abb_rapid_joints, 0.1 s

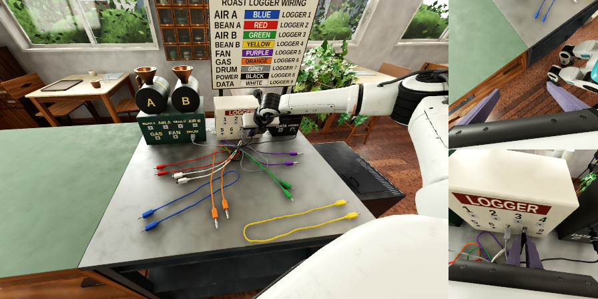R joints 107 62 -123 95 -120 54 70, 611 -443 893, 56 -24 -79, -39 -92 0, 12. L joints 94 97 -68 121 -70 98 -22, 326 393 1021, 17 -20 -97, -77 -64 0, 128. Torso joints 323. Base. Head -29 40. Camera 143 -41 1302, 67 -37 -64, -49 -87 0
T_ROB_R: MoveAbsJ [107.5,61.5,-122.7,94.5,-119.7,53.7,70.3], vmax, fine, tool0;
T_ROB_R: g_MoveTo 11.8;
T_ROB_L: MoveAbsJ [94.0,97.2,-68.2,121.3,-70.3,98.2,-22.0], vmax, fine, tool0;
T_ROB_L: g_MoveTo 128.0;
Set_torso [323.4];
Set_base [0.0,0.0,0.0];
Set_head [-29.0,40.1];

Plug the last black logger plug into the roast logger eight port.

T_ROB_R: MoveAbsJ [106.3,61.0,-122.8,93.7,-122.6,52.2,72.1], vmax, fine, tool0;
T_ROB_R: g_MoveTo 0.0;
T_ROB_L: MoveAbsJ [93.9,96.8,-68.2,121.2,-70.4,98.3,-21.8], vmax, fine, tool0;
Set_base [0.2,-0.1,0.0];
